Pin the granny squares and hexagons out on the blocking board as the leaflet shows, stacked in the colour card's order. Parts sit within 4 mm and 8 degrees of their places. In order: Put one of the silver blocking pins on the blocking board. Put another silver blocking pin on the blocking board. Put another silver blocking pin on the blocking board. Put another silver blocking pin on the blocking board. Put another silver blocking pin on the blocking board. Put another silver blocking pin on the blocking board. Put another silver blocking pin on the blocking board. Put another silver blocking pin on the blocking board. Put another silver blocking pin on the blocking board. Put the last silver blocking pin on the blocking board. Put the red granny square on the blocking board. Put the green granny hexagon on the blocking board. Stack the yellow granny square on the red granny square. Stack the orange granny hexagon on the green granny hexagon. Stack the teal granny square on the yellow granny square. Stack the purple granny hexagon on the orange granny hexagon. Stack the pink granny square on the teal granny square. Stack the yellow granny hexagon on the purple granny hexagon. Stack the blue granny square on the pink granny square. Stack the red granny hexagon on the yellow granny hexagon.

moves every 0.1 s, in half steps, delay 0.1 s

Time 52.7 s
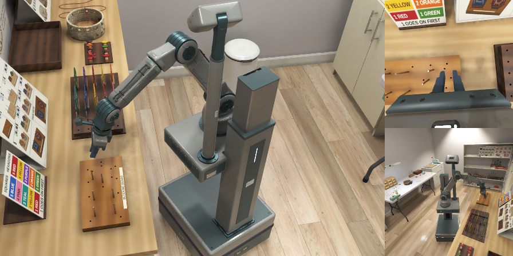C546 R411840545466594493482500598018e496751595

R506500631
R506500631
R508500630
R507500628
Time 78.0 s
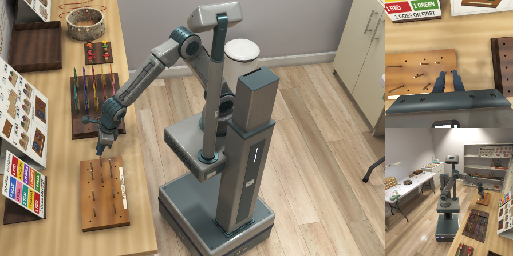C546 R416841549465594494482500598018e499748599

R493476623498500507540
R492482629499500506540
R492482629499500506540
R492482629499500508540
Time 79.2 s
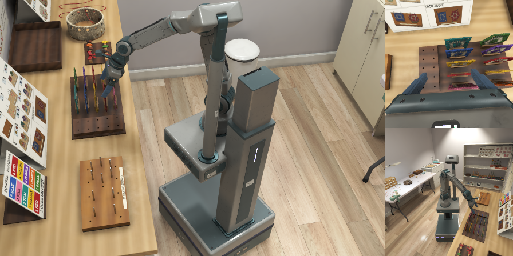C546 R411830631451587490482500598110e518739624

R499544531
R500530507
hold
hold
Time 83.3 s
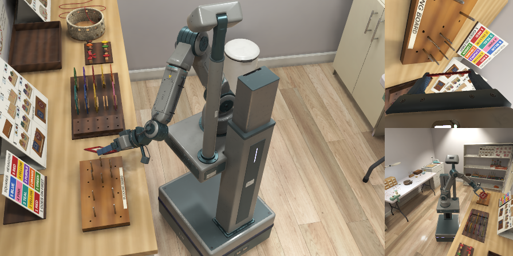C546 R427832535418557505458445428095e505746596

R515512391552448509500
R515512391550448510500
R515516394547450509500
R513524402542454509500
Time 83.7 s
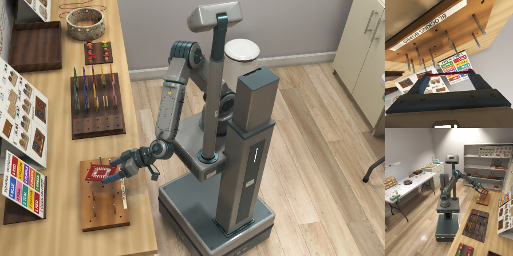C546 R430835511414551493494478403095e499753584

R508536434528470507500
R504542469512486503500
R501528492
hold
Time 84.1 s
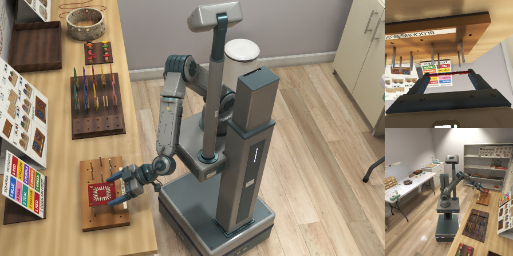C546 R432842496415550485518500402095e495760575

hold
hold
R501504502
R502512503497500500500
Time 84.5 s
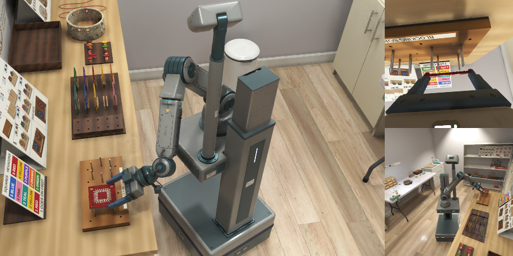C546 R432843496415550484518500402095e495761574

R502520503
R500528503
R501542502
R500552500
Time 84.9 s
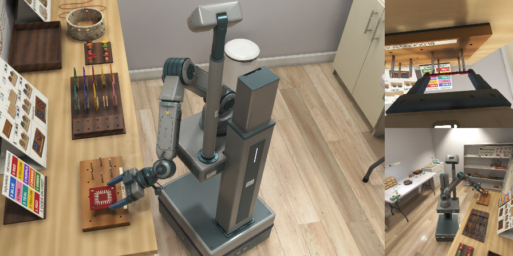C546 R432847497415550484518499402095e494762573

R500548500
R501538502
R501522502
R500508500
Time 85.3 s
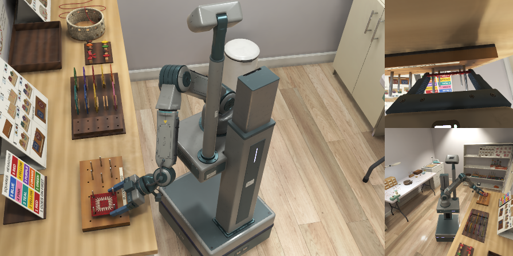C546 R432857497415550484518499402095e491767569

R500502500
hold
hold
R500500500500500500515
hold
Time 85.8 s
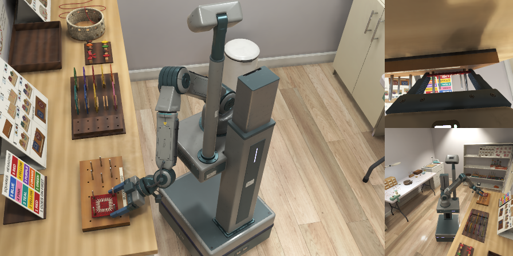C546 R432858497415550484518499402095e490768568

hold
hold
R501486502
R501460502
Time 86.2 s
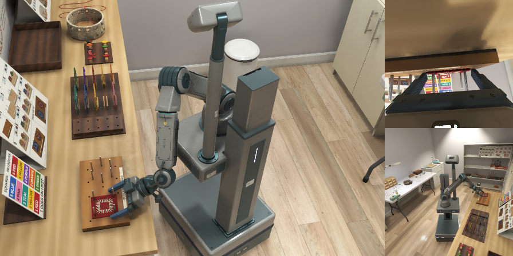C546 R432858497415550484518499402110e490768568

R495428514
R489400531
R479400561493508498500
R470424593481520492500
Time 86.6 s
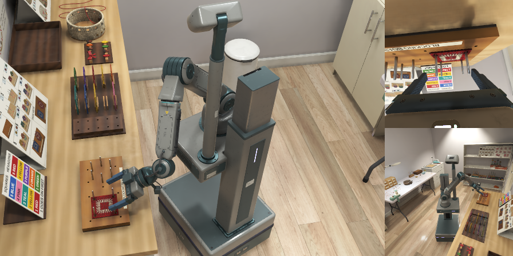C546 R431844500415550484518499402110e495759576

R460454616469532486500
R457478625459546479500
R457492628452552476500
R458498630452554476500
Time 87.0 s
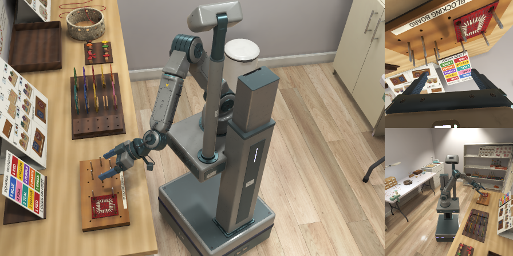C546 R423833523417556492494477403110e501748593

R456498631452554476500
R457496628451554475500
R458498627451552475500
R460496626452552476500
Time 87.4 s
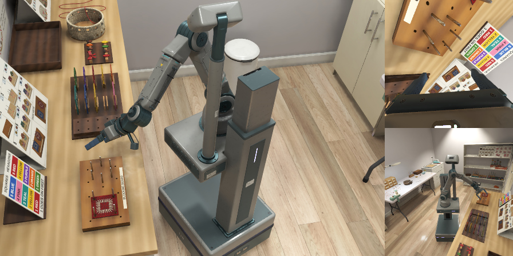C546 R414832551427569500452449429110e506744606

R459496624453552478500
R459496624453552478500
R459498624452552476500
R459498621452550476500
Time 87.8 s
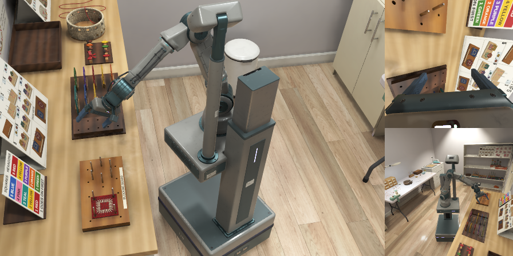C546 R405831579440580498423442475110e508742616

R459498621452550476500
R459498621452550476500
R459498621452550476500
R459496621453552478500
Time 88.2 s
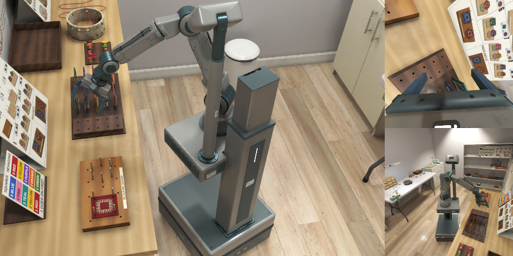C546 R395831606453587488414457526110e502745631

R459496621453552478500
R459498621453550478500
R459498621453550478500
R459498621453550478500
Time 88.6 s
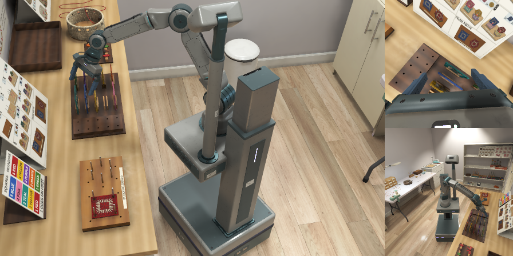C546 R386830632460588473427488567110e494753648

R458498620453550478500
R457498623453550478500
R460510616456548478500
R464534608460544480500
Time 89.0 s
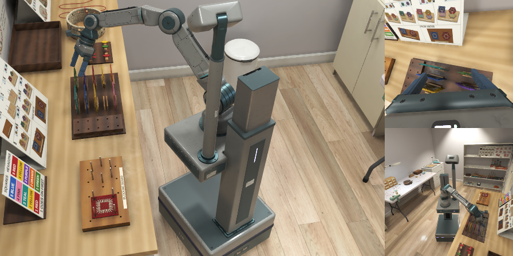C546 R377829659462582457458527587110e484768663

R472554579470532487500
R485558539484518495500
R496542511
R498520501500502500500
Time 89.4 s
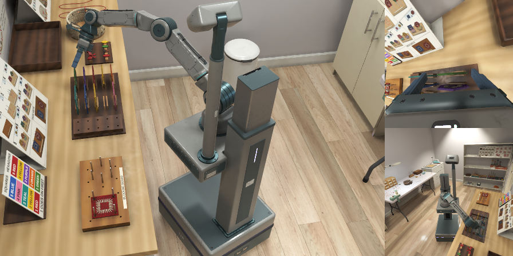C546 R372839676459575448484550585110e476784673

hold
hold
hold
R502510493
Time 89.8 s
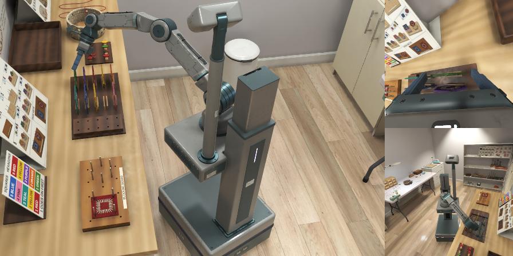C546 R371841676458575448484550585110e476785673

R504522485
R504532479
R504536479
R504532482
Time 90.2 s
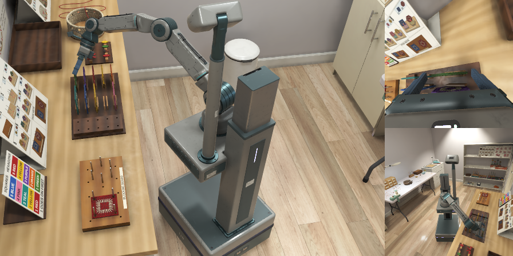C546 R372847673458575449484550585110e477784673

R503522488
R502512493
R500504497500500500460
R500502497500500500460
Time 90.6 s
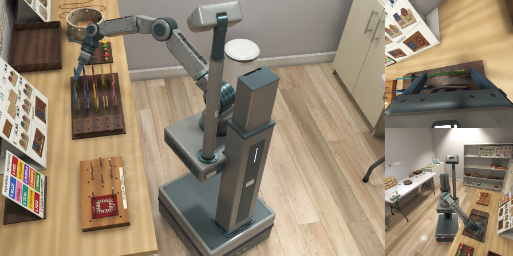C546 R372851671458575449484550585110e477784674

R500500497500500500460
R500500500500500500490
R500496500500500500490
R500476500502500499490
R500446500
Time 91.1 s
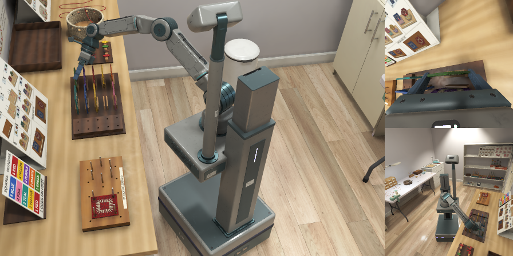C546 R372850670458575449485550585095e477784673

R502410496
R506388488
R514388459
R524406429499500498500
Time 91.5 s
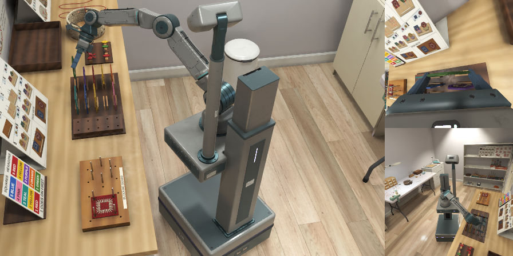C546 R373830668458575449485549586095e479777670

R533444402494504489500
R541480386492512476500
R543504377487520462500
R543514375483524455500
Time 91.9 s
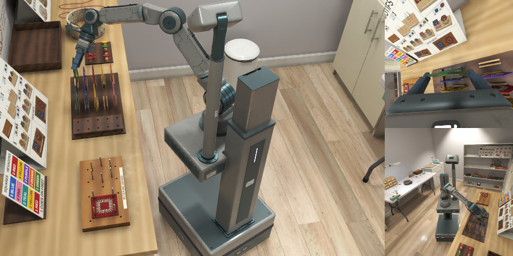C546 R381820646464578448497555584095e486763659

R543522375483524450500
R544522376481526449500
R544520376483526450500
R544520376483526450500
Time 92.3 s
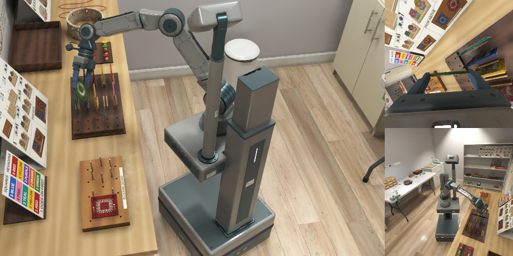C546 R390825619483580442534560573095e486758648

R545522373483526450500
R543522375483526450500
R544520376483526450500
R544520376483526450500
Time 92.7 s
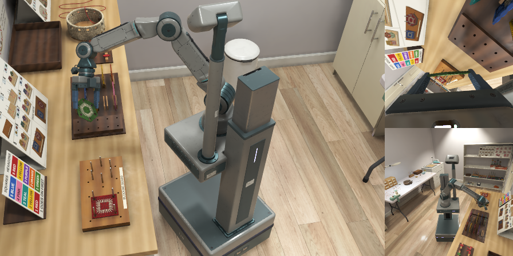C546 R400830591500575434568549555095e483757639

R544522376481526452500
R544522376481526452500
R545520378483526450500
R545520378484526452500
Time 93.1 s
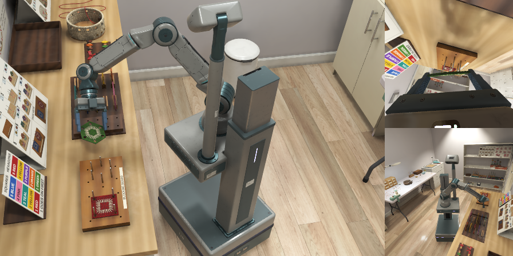C546 R409835564512563423591525534095e479759632

R542520380485522461500
R539520390487518470500
R529528423494510482500
R516532458
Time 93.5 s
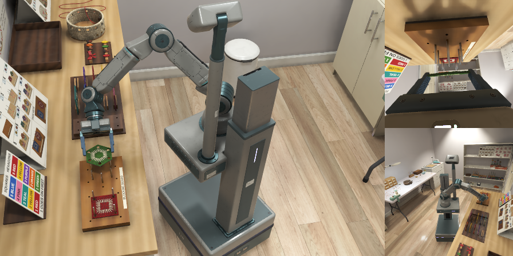C546 R419839539516550415598500519095e474762626

R506520485
R502506496498500501500
hold
hold
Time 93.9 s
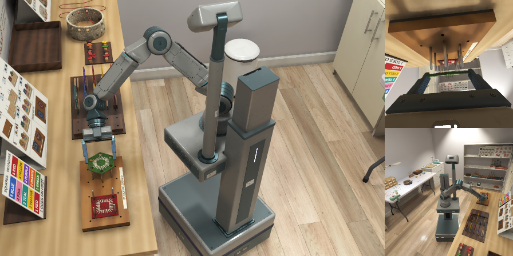C546 R420843535516550415598500518095e472764624

R497504502
R494510502
R494520502498502501500
R498530501
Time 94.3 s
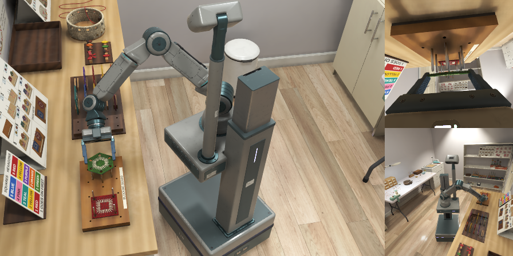C546 R419845536516550415598500518095e471765624

R501542502
R500550500
R500548500
R503538500
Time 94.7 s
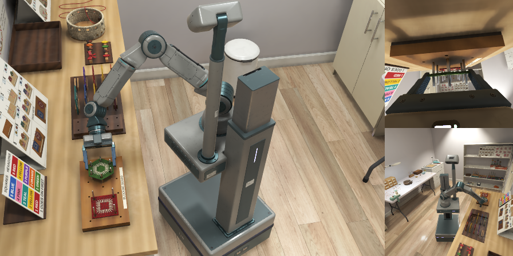C546 R419854536515549414598501517095e467770625

R503522500
R500508500
R500502500
hold
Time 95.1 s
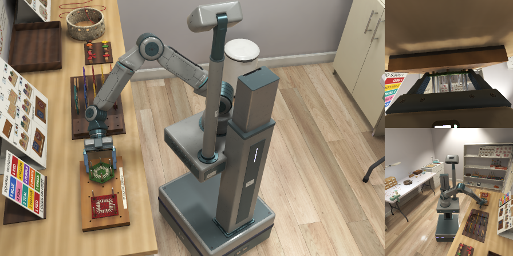C546 R419858536515549414598501517095e464773625

hold
R501500502500500500515
hold
R500500500
hold
R499486506503498500500
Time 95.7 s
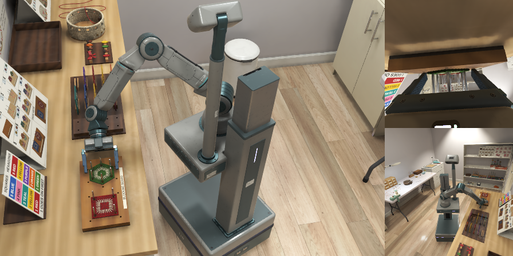C546 R419858536515549414598501517110e464773626

R496462515502498503500
R494436535508488514500
R490420563520472530500
R483424590531462544500
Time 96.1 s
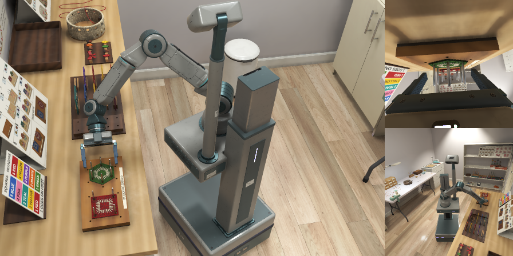C546 R418851540516553416598504521110e469768626

R479446611536458551500
R475468627537454552500
R475484632537454552500
R476490634538454554500
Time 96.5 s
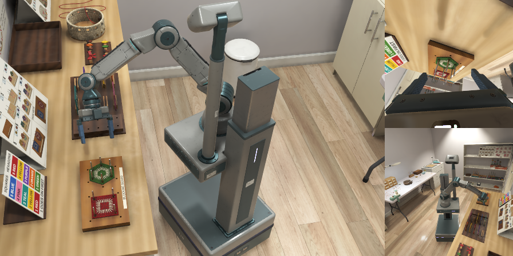C546 R414839562515577438580528553110e481757625

R476492634538454554500
R476490634538454554500
R474490635539454551500
R474492635540454553500
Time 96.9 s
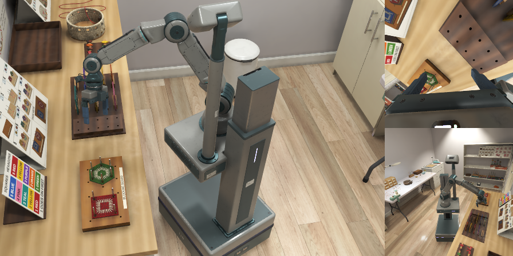C546 R409836591496593464544534583110e491750628

R476492634538454554500
R478490633537454552500
R476492631536456551500
R479502609529466541500
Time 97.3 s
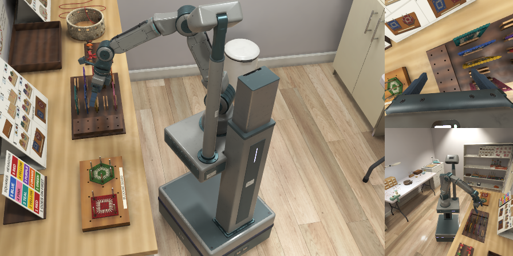C546 R403834620468593485501517599110e503745631

R489516571518480524500
R493520538508492511500
R497512512
R500502503
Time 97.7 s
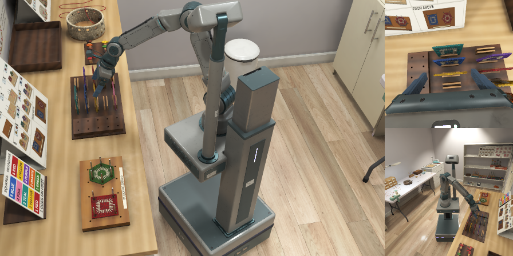C546 R400836636451587491482500598110e506744636

hold
R500500500500500500500
R500506500
R502516499
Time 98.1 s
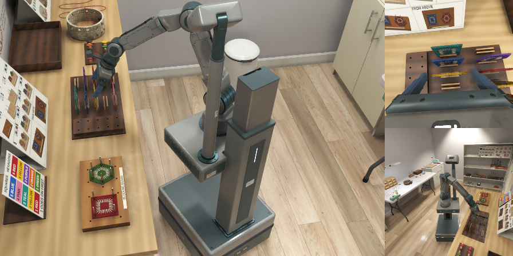C546 R400837637451586491482500598110e506744636

R502528499
R500538500
R500536500
R500528500
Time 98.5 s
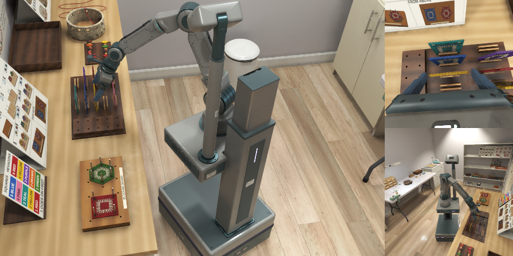C546 R400844637451587491482500598110e504746638

R502516499
R500510500
R500504500501500502460
R500500500501500502460
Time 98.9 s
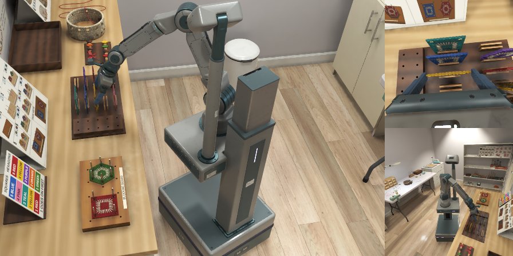C546 R400847637451586491482500598108e502747639

R500498500498500501460
R500500500498500501490
R501488502500500500490
R500462500500500500490
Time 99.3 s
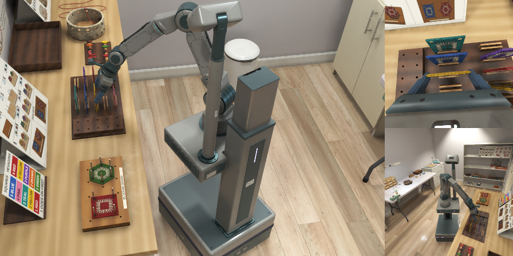C546 R400847637450586491482500598095e502747639

R502438486503496500500
R508426464508490501500
R514438432522480503500
R519468403536464505500
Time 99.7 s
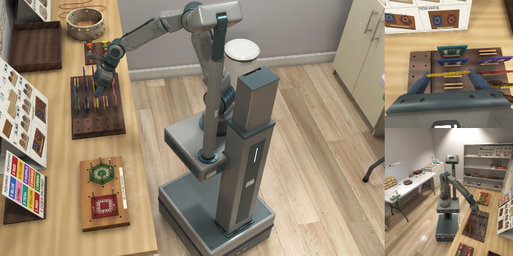C546 R401833631449586493477495597095e508743634

R523492385546452508500
R527498379550448510500
R528498378550448510500
R528498381550448510500
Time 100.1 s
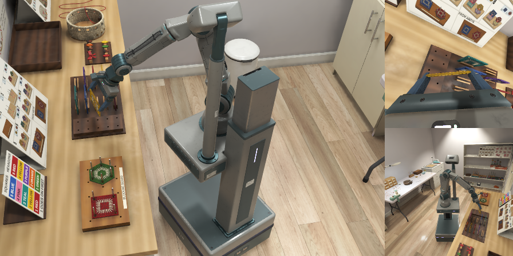C546 R406831606445583504447462576095e514740622

R527498384553448510500
R527498384553448510500
R526500382550448510500
R527502384550448510500
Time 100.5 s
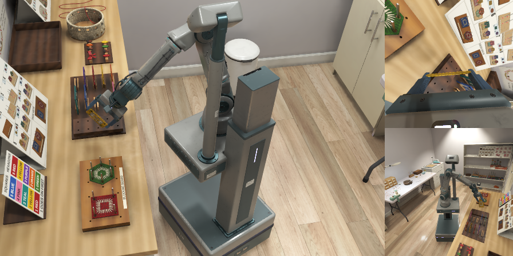C546 R413831580436576512430436530095e515740613

R529500385551446511500
R528500388551446511500
R527500389552448509500
R527502389552448509500
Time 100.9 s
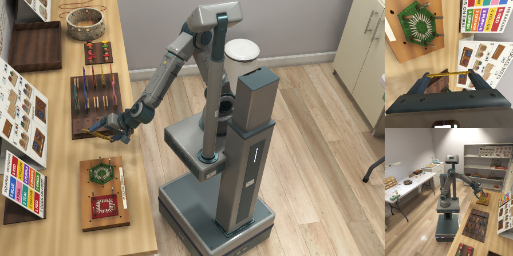C546 R419831555426566512434429475095e510742606

R528502391550448510500
R528500391550448510500
R526500392550448510500
R525500393550448510500
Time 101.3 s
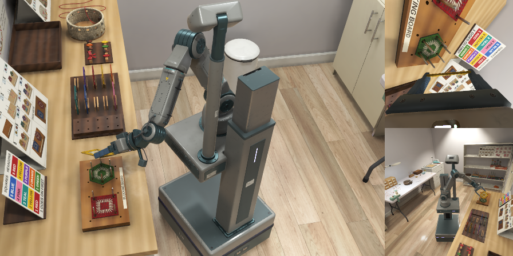C546 R425831531418557505458445428095e503747595

R524498396551448511500
R524498396551448511500e493522450
R522512400549448508500
R520534410546452508500
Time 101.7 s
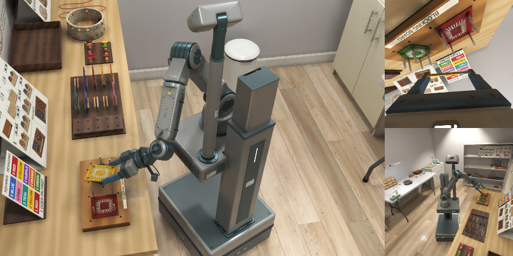C546 R430831508414551493495478403095e500752585

R515552434535462506500
R508556464518478504500
R503540490507492502500
R500518500
